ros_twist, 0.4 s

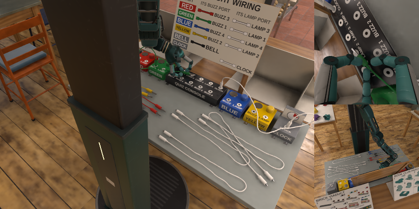R 442 61 52, 20 -48 -86, -34 78 -52, 23, tips 0 -20 137, 17 10 136, -17 10 136. Base. Camera -417 -411 781, 57 43 -70, 60 -80 1

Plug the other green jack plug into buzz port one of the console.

twist: {linear: {x: 0.002, y: 0.000, z: -0.004}, angular: {x: 0.00, y: 0.00, z: 0.00}}
gripper: {position: 0.022}
thumb: {thumb_x: 0.000, thumb_y: 0.005, thumb_z: 0.000}
index: {index_x: -0.003, index_y: -0.001, index_z: 0.000}
middle: {middle_x: 0.002, middle_y: -0.002, middle_z: 0.000}
cmd_vel: {linear: {x: 0.000, y: 0.000}, angular: {z: 0.000}}
